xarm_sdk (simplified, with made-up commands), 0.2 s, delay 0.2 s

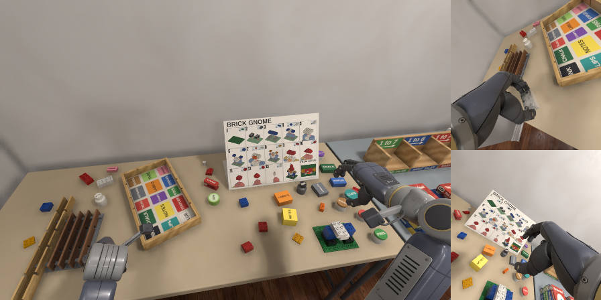R 435 -382 313, 44 0 -90, 90 -1 44, 59, tips 15 10 124, 24 83 125, 7 84 125, -10 40 66, -21 39 60. L 431 255 102, 0 1 -100, -76 -65 0, 42, tips 15 -17 124, 23 -74 125, 6 -74 125, -10 -42 56, -22 -41 51. Base. Camera 116 -13 760, 75 -12 -65, -15 -99 0
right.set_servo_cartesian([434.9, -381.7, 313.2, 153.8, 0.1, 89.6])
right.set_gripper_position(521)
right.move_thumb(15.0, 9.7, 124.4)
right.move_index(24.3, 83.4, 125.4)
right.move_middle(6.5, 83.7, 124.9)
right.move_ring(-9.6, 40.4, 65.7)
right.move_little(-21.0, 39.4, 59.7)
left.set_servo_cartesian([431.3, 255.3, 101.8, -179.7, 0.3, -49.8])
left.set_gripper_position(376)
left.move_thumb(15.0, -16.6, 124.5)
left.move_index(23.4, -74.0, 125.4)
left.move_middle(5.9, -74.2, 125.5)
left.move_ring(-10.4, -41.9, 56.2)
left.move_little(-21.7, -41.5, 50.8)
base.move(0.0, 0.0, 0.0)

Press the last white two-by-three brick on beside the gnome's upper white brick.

right.set_servo_cartesian([434.8, -378.5, 314.4, 153.8, 0.3, 89.6])
right.set_gripper_position(518)
right.move_thumb(15.1, 9.1, 124.4)
right.move_index(24.3, 83.2, 125.3)
right.move_middle(6.5, 84.5, 124.9)
right.move_ring(-9.6, 41.1, 65.6)
right.move_little(-20.8, 39.4, 59.7)
left.set_servo_cartesian([431.1, 257.8, 101.7, -179.9, 0.1, -49.8])
left.set_gripper_position(244)
left.move_thumb(16.1, -35.0, 121.4)
left.move_index(22.6, -64.9, 123.9)
left.move_middle(5.6, -65.1, 123.2)
left.move_ring(-10.1, -41.7, 56.2)
left.move_little(-21.0, -40.6, 51.5)
base.move(3.0, -29.9, -1.9)
